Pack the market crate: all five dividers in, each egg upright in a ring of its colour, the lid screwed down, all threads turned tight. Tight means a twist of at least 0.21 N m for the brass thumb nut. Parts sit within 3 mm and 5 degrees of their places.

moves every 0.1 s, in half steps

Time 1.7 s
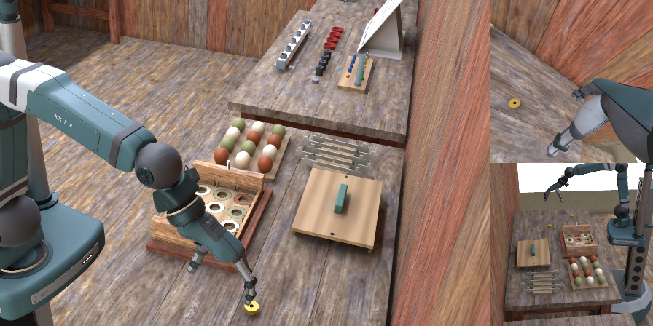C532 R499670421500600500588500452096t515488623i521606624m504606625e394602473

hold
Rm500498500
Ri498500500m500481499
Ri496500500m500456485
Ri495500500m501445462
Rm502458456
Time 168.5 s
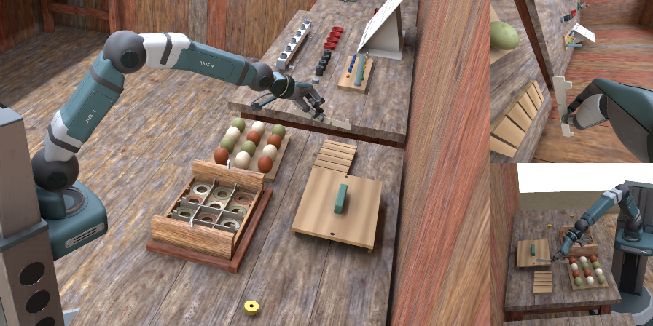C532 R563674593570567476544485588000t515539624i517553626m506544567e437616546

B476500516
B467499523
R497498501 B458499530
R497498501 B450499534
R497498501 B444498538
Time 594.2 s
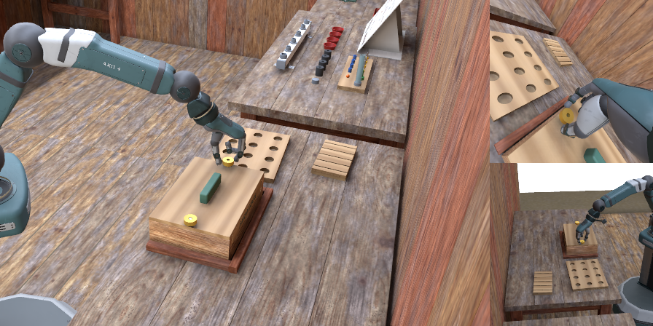C532 R499686548500600500600500505016t504524625i527567626m506544570e385612538

Rt491509499i508492499
Rt500510500i500491499
Rt506510500i494490498
Rt507509500i494491498
Rt508505500i496494499
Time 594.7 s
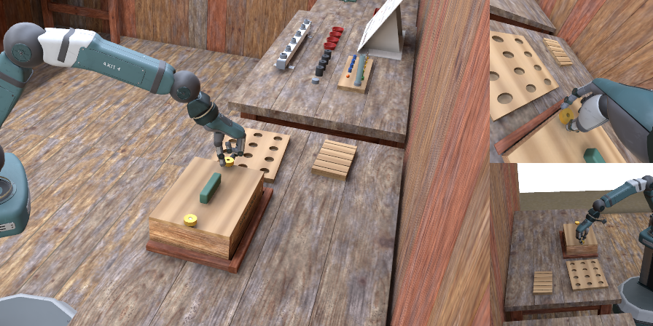C532 R499686548500600500600500505003t500533624i529558625m506544570e385612538

Rt508504499i495495498
Rt509504499i494495498
Rt510504498i493496497
Rt512505498i493495497
Rt513506498i493494497
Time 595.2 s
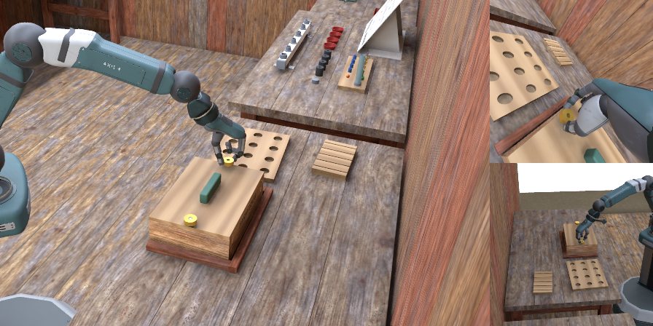C532 R500686548500600500600500505010t507528624i523563625m506544570e385612538

Rt512507498i493493497
Rt511508498i495492498
hold
Rt504498500i498502500
Rt502495500i499504500
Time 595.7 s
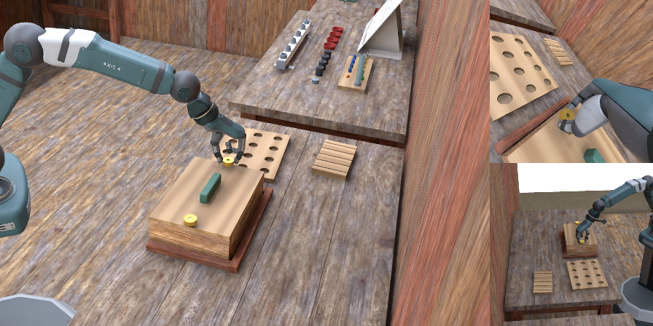C532 R500686548500600500600500505015t517526624i515567626m506544570e385612538

Rt499495500i500504500
Rt492497500i507502500
Rt485502500i513497500
Rt482507500i516493500
Rt488509500i511491499
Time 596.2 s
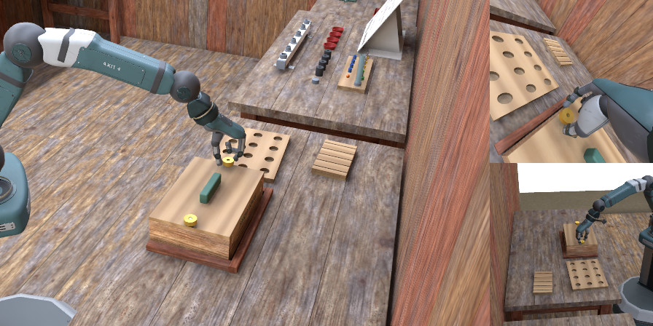C532 R499686548500600500600500505014t500526624i530565626m506544570e385612538

Rt497509500i504491499
Rt505510499i497491498
Rt508510499i494490498
Rt508506500i495493499
Rt508505500i495494498
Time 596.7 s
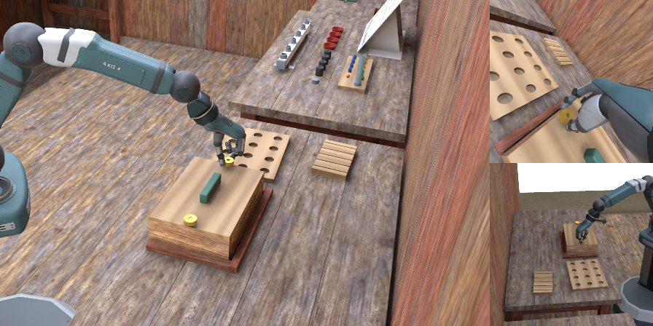C532 R499686548500600500600500505004t501532624i530558626m506544570e385612538

Rt509504499i494495497
Rt510504499i493495497
Rt511505498i492495497
Rt512506498i492494497
Rt512507498i492493497
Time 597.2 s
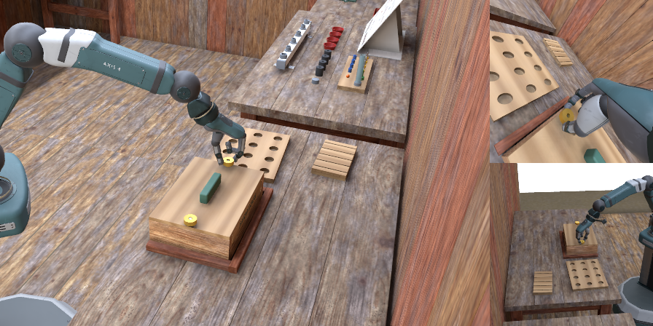C532 R500686548500600500600500505012t508527624i521564625m506544570e385612538

Rt511508498
Rt509509498i497491498
Rt504499500i498500500
Rt502496500i498503500
Rt500495500i499504500
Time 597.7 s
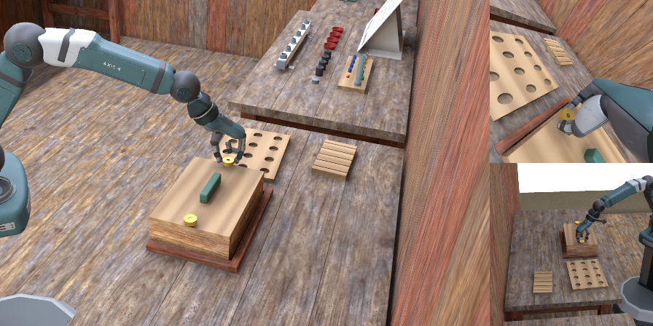C532 R499686548500600500600500505017t517524624i515568626m506544570e385612538

Rt495497500i504502500
Rt488500500i511499500
Rt483505500i516494500
Rt484508499i514492499
Rt492509499i506492499
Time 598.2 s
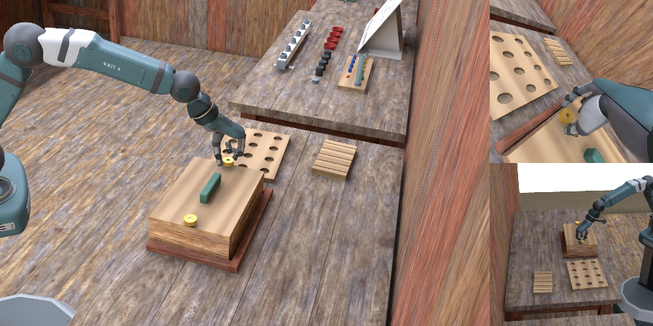C532 R499686548500600500600500505011t499527624i532563625m506544570e385612538

Rt501510499i498491498
Rt507510500i494490498
Rt509507500
Ri496494499
Rt509505499i495495498
